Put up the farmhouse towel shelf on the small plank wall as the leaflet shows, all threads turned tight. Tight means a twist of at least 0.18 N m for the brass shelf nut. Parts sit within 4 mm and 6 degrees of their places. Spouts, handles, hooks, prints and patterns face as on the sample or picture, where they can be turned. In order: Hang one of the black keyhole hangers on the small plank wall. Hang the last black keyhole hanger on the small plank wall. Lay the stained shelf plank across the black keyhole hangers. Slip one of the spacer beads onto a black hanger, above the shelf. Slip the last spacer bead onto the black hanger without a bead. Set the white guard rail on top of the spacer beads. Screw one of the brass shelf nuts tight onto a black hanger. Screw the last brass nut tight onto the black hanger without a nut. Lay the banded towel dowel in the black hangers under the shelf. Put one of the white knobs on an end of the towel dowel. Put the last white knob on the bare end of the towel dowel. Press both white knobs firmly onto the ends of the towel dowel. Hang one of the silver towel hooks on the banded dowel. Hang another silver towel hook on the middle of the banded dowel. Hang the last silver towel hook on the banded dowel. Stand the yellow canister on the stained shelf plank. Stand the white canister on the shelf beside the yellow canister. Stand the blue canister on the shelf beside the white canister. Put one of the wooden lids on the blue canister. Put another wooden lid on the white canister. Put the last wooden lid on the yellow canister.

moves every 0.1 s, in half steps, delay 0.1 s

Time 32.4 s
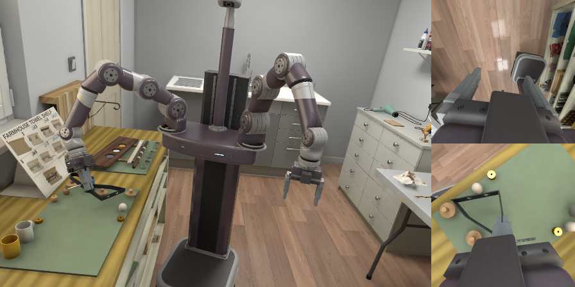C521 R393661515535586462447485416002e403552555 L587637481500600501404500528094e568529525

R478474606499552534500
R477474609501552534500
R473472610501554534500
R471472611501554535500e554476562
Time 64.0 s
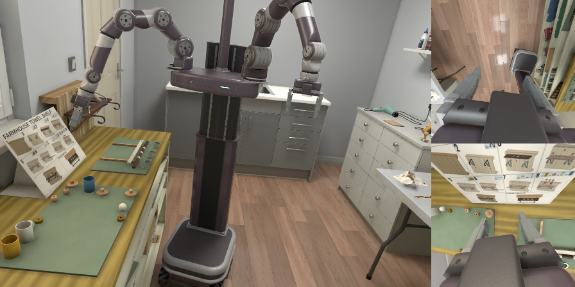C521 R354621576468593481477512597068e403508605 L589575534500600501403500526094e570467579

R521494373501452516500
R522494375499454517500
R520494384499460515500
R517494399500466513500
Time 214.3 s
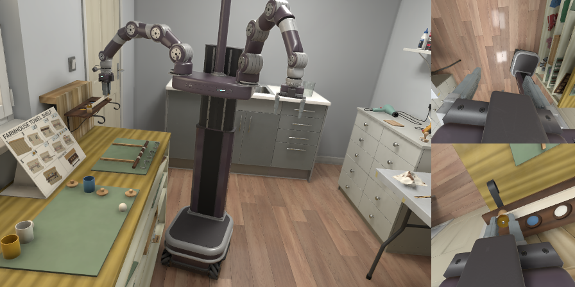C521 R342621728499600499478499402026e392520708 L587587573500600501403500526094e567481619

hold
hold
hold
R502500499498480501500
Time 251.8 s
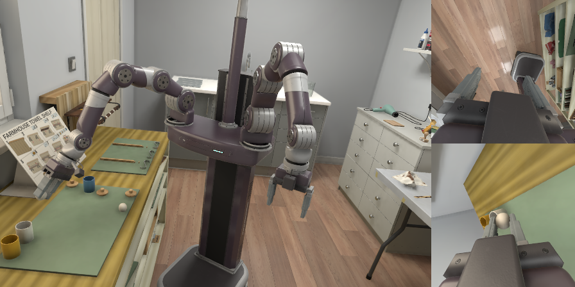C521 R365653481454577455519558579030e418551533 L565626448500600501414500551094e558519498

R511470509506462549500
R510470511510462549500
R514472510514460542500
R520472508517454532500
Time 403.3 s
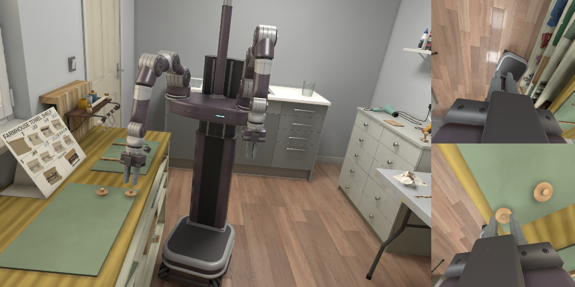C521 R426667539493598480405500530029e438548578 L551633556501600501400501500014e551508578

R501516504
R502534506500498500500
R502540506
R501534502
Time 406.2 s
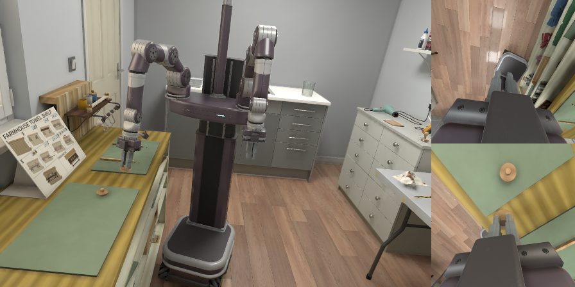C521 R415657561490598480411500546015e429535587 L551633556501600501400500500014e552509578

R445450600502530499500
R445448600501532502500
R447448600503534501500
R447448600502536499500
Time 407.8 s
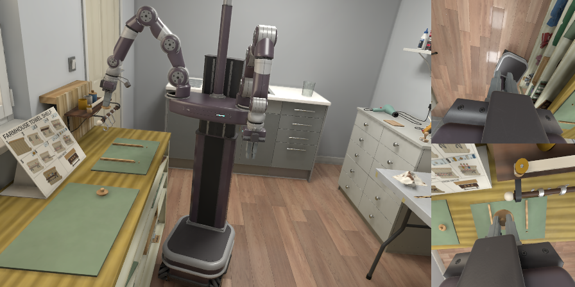C521 R367613645479598498495501600015e420501647 L551633556500600501400500500014e551509578

R430472595503526501500
R427478592503524501500
R424482588503522501500
R420486588503520501500
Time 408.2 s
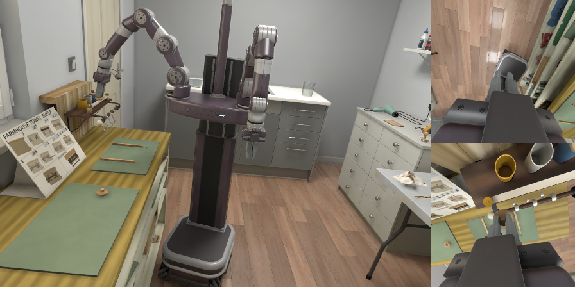C521 R351608665480598502513500599015e415504655 L551633556501600501400501500014e551509578

R417492587501518502500
R414496585501516502500
R418500582501512502500
R424504576501510502500
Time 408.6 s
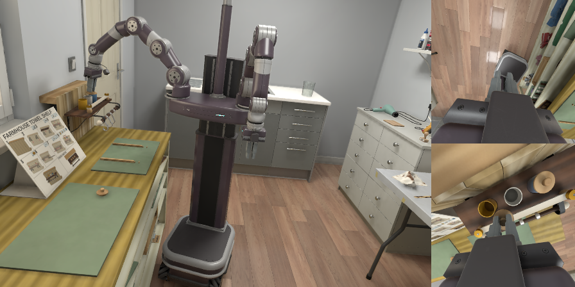C521 R333606683480598505525500597015e404514664 L551633556501600501400501500014e551509578

R443512557501508502500
R471520528
R490518509
R501508502501502502500
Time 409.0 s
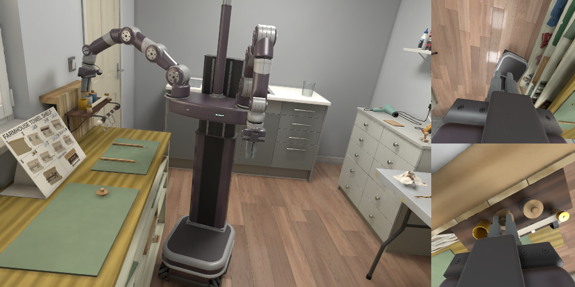C521 R323610693480598505529501596015e395526670 L551633556501600501400501500014e552509578

hold
hold
hold
hold
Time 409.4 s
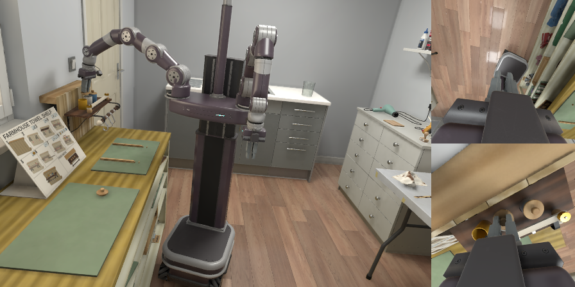C521 R323611693480598506530501595015e395527670 L551633556501600501400501500014e552509578

hold
R504498499
hold
hold
hold
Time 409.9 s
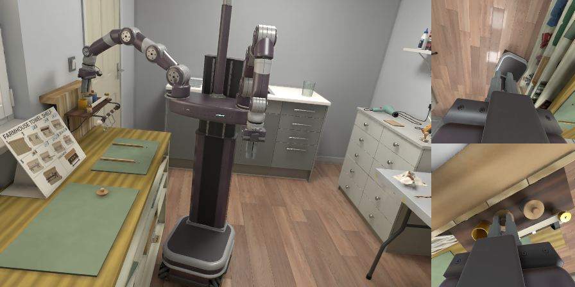C521 R323611693480598506530501595015e395527670 L551633556501600501400501500014e552509578

R506500498
R509500497
R518502496
R523504494502498499500
R517504494
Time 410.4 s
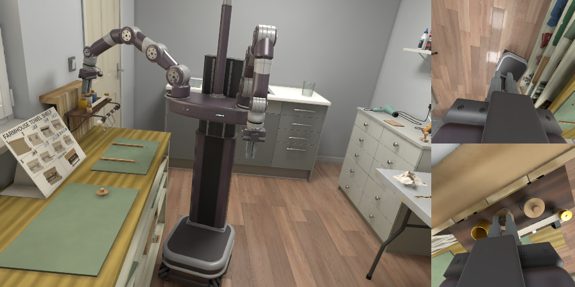C521 R325611692480598506530501595015e396526670 L551633556501600501400501500014e552509578

R509506497500500500500
R504510499
R503510501
R503510501
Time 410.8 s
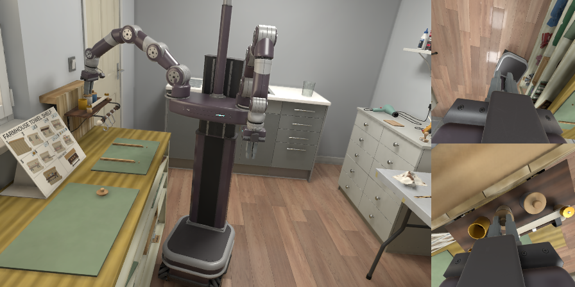C521 R327613691480598506530500596015e396525670 L551633556501600501400501500014e551509578

R504512499
R502516499
R502516499
hold
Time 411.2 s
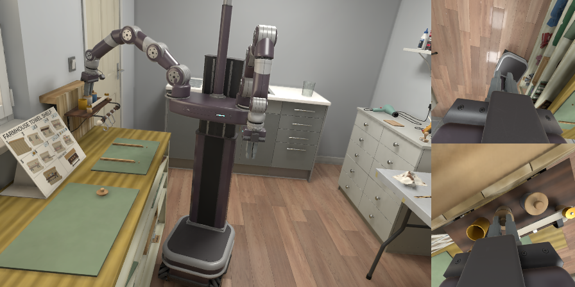C521 R327615691480598506530500595015e396526670 L551633556501600501400501500014e551509578

R502510499
R502506499
R502500499
hold
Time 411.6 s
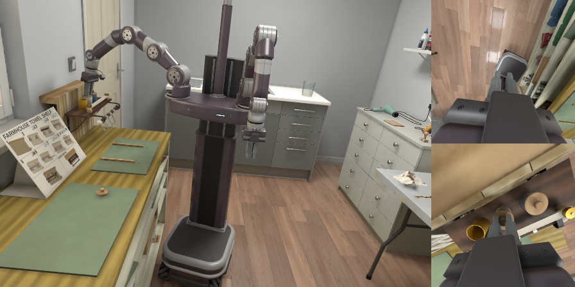C521 R327615691479598506530500595015e396526670 L551633556501600501400501500014e551509578

hold
hold
R503500501500500500514
hold
hold
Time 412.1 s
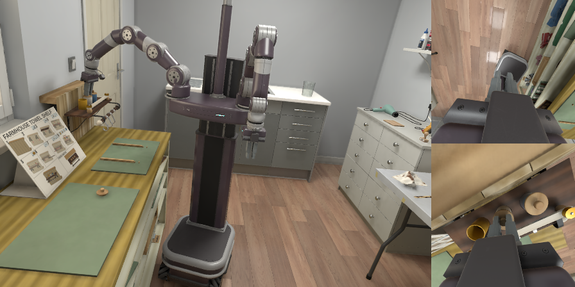C521 R327615691480598506530500595017e396526670 L551633556501600501400501500014e551509578

hold
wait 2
R504490499
R506472498
R511458490500498500500
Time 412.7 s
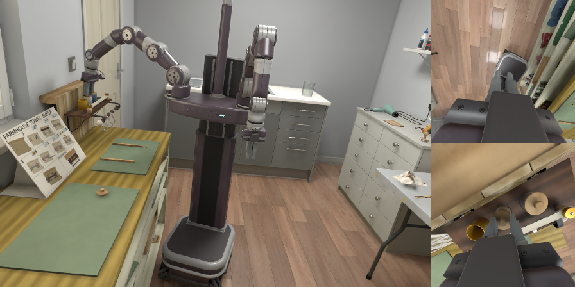C521 R327615691480598506530500595029e396525670 L551633556501600501400501500014e551509578

R524458477500496500500
R542478455500494500500
R560508427500488500500
R572528413500484500500
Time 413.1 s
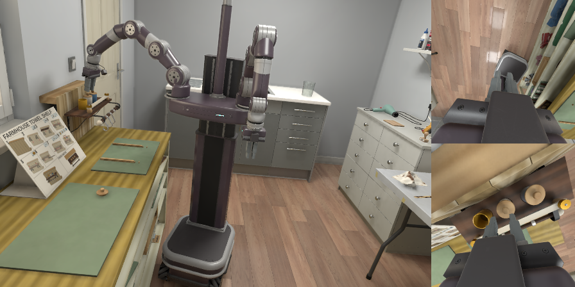C521 R332608686479598506527500596029e401517666 L551633556501600501400501500014e552509578

R575536408500482500500
R572536407499480498500
R570538405499478498500
R567538402497476499500
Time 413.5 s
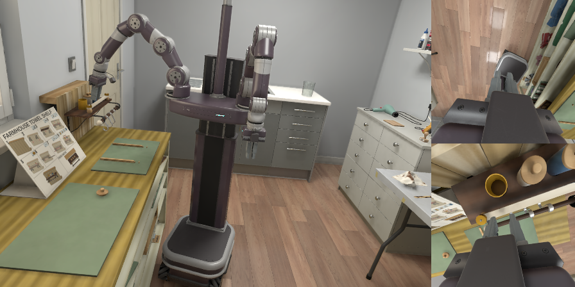C521 R347615667479598504514499599029e408510657 L551633556501600501400501500014e551509578

R562540400497474499500
R555540398500470500500
R552540396500468500500
R547540394497468499500
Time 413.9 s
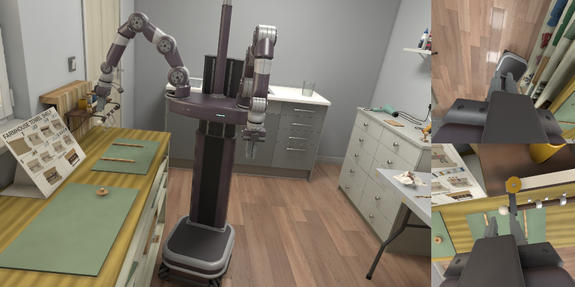C521 R360624645478598500495499600029e410509647 L551633556501600501400501500014e551509578

R543544389497466499500
R539544388498466501500
R538544386498464501500
R537544384500464500500
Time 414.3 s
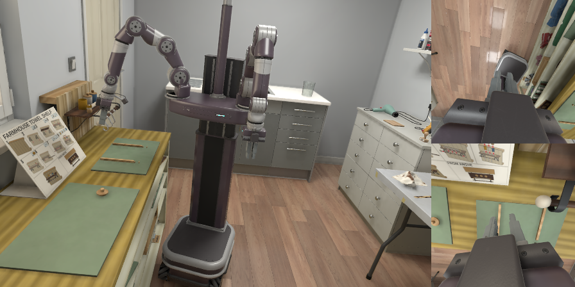C521 R370634622479598494470499596029e408514634 L551633556501600501400501500014e551509578

R539544382499464498500
R539542382498466501500
R539544384498468501500
R541544383498468501500
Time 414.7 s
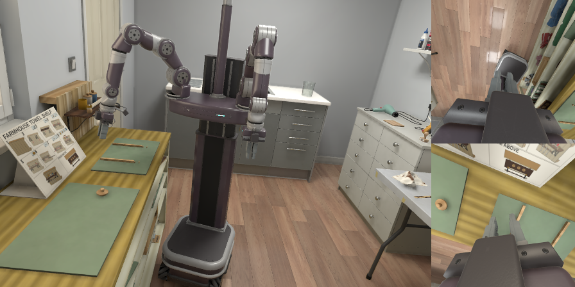C521 R377643597482598489446500584029e409522617 L551633556501600501400501500014e551509578

R541544383498468501500
R540544386498470501500
R539544384498472501500
R541544383498474501500
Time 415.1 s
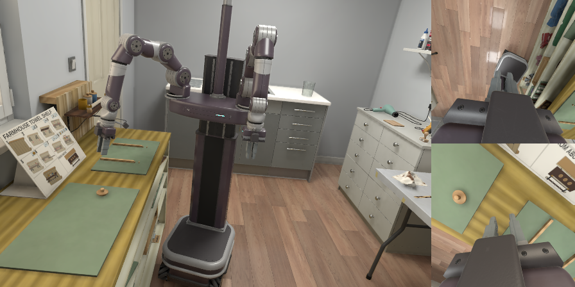C521 R385653573485598485428500570029e412533601 L551633556501600501400501500014e551509578

R540542386498474501500
R537540395498478501500
R532536405498482501500
R524528427497486499500
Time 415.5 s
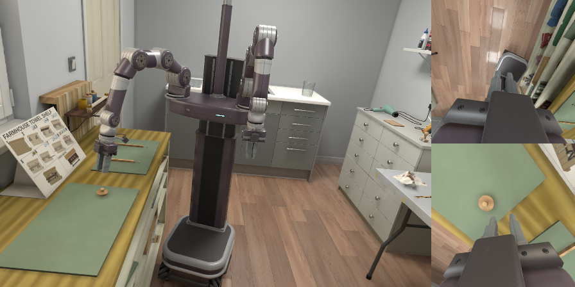C521 R393663549488598483417499556029e419546588 L551633556501600501400501500014e551509578

R516518453497490499500
R509508476498494501500
hold
R501498497
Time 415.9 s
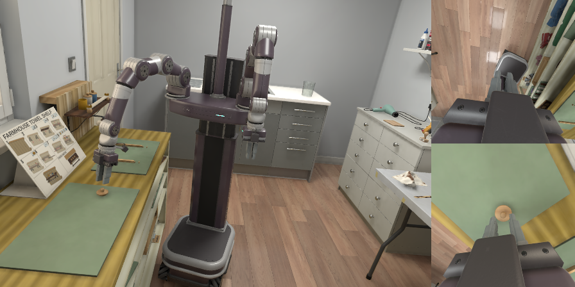C521 R397667538490598482413500549029e423554583 L551633556501600501400501500014e551508578

hold
hold
hold
hold
R499498504
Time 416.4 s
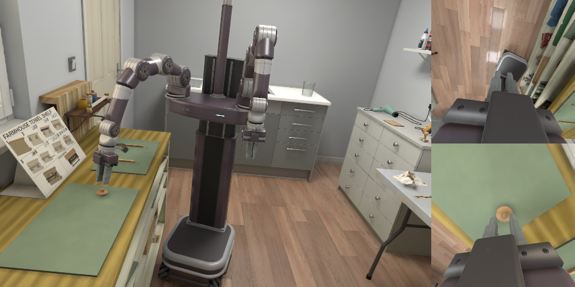C521 R397667537490598482413500549029e423554582 L551633556501600501400501500014e551509578

hold
hold
hold
R500510500 Le499506511
R500522500
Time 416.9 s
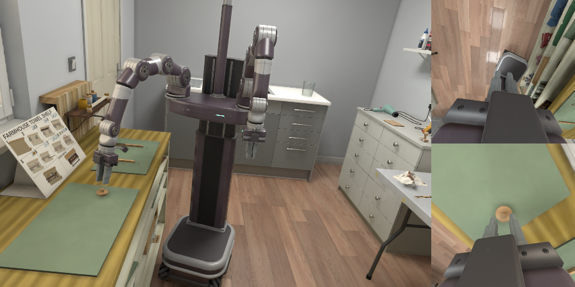C521 R397667537490598482413500549029e423554583 L551633556501600501400501500014e551509578

R501532502
R498534501
R500532500
R500520500498500501500
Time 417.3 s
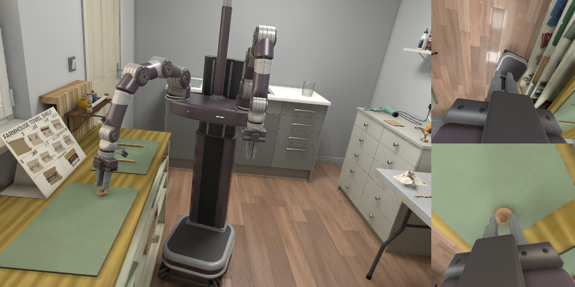C521 R397674537490598482413500549029e422561582 L551633556501600501400501500014e551509580

R501510502
R501504504
hold
hold
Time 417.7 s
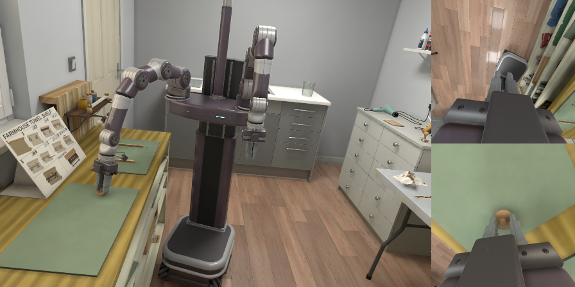C521 R397678537489598481413500549029e422564582 L551633556501600501400501500014e551509579

R501498502500500500472
hold
hold
hold
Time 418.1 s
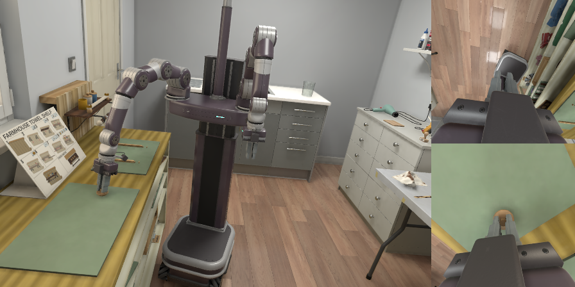C521 R397678537489598481413500549015e422564582 L551633556501600501400501500014e551509579

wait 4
R501496502
R501484502
R499470504
R493450517500504500500
R482432535500508500500
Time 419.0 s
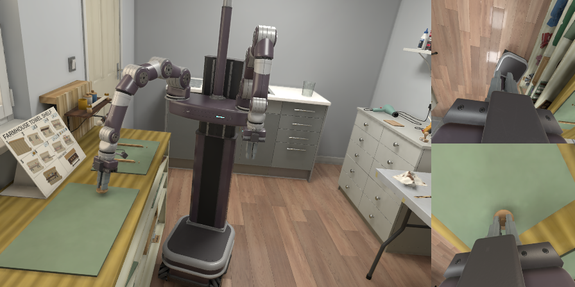C521 R397673538489598481413500549015e422561582 L551633556501600501400501500014e551509579

R468426561500514500500
R456426582502520499500
R452430592501522497500
R449430595502524499500
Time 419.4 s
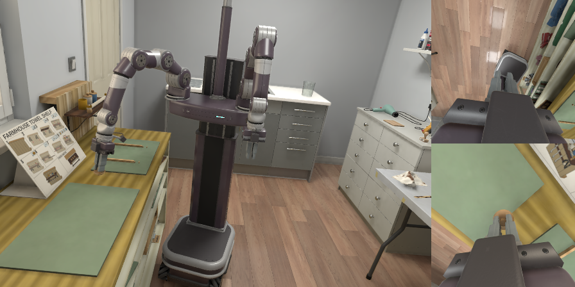C521 R389658552487598482419500559015e418544590 L551633556501600501400501500014e551509579

R450430597502526499500
R449428595502526499500
R449428595502526499500
R450430597502526499500
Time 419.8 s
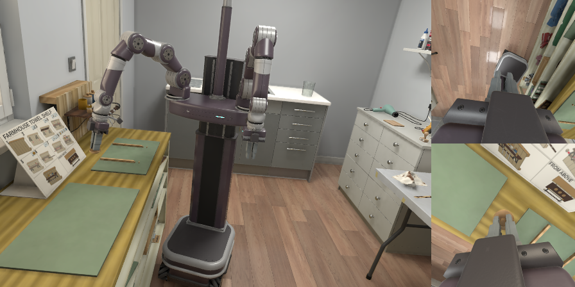C521 R378642572485598485432501573015e413529604 L551633556501600501400501500014e551509579

R450432597502526499500
R450434597503528501500
R449438599503530501500
R447444602502530499500
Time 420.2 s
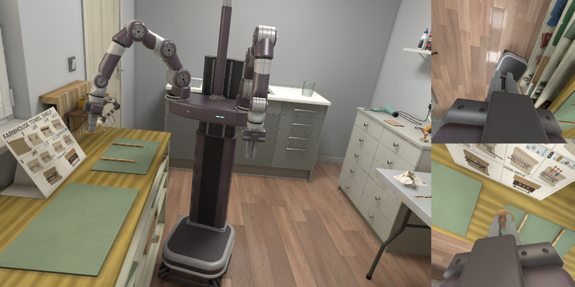C521 R367628592482598488448501585015e412517619 L551633556501600501400501500014e551509579

R446450604502530499500
R446456604502530499500
R445462609503532501500
R444466609501532502500
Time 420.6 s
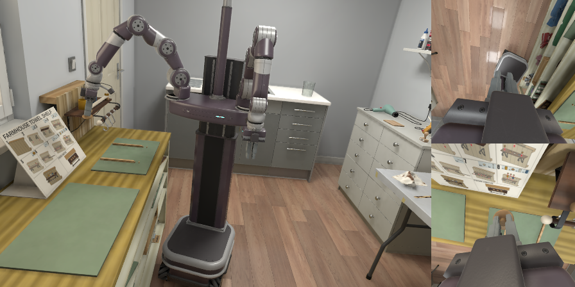C521 R354618614481598492468501595015e411512632 L551633556501600501400501500014e551509579

R442472612500530500500
R442476612502530499500
R443478614503528501500
R441478614503528501500
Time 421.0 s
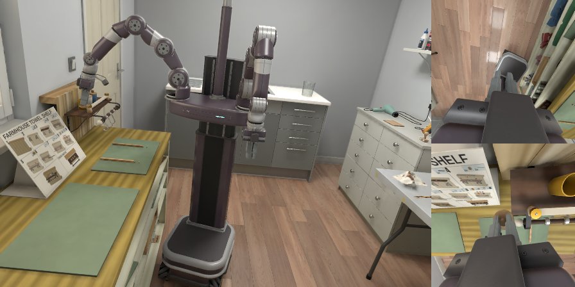C521 R342612638480598497490501600015e407512643 L551633556501600501400501500014e551509579

R443480614503526501500
R444482611503524501500
R445484609501522502500
R452492596501520502500
